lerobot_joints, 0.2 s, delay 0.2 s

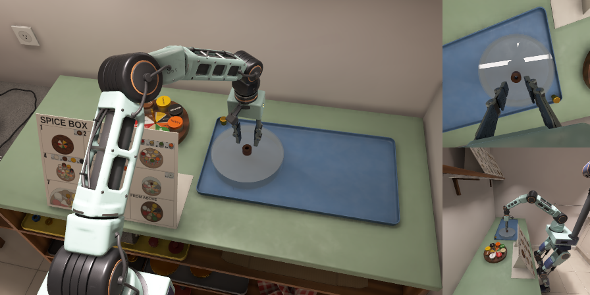R joints -2 54 -32 78 30 56 -33, 598 -181 110, 1 -1 -100, 6 100 -1, 44. Torso joints 396. Base. Camera -153 -319 1043, 59 18 -79, 22 -97 -6
{"j1.pos": -1.6, "j2.pos": 53.9, "j3.pos": -31.5, "j4.pos": 78.2, "j5.pos": 30.0, "j6.pos": 55.6, "j7.pos": -32.7, "grip.pos": 32, "t1.pos": 396.2, "forward.pos": 0.0, "left.pos": 0.0, "turn_left.pos": 0.0}

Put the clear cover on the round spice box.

{"j1.pos": -1.6, "j2.pos": 54.2, "j3.pos": -31.1, "j4.pos": 79.5, "j5.pos": 30.3, "j6.pos": 54.1, "j7.pos": -33.1, "grip.pos": 32, "t1.pos": 396.2, "forward.pos": 0.0, "left.pos": 0.0, "turn_left.pos": 0.0}
